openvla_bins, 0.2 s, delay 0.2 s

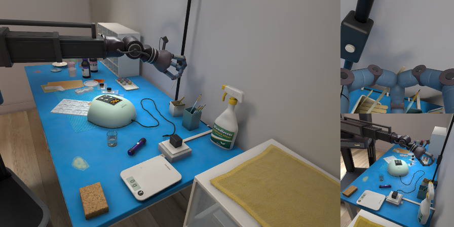R 55 -189 916, 78 21 58, 44 48 -76, 1, tips 0 -9 132, 7 5 132, -6 4 132. Camera 1170, 11 -86 -50

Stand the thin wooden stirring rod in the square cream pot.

126 140 135 129 129 127 0 128 128 128 128 128 128 128 128 128
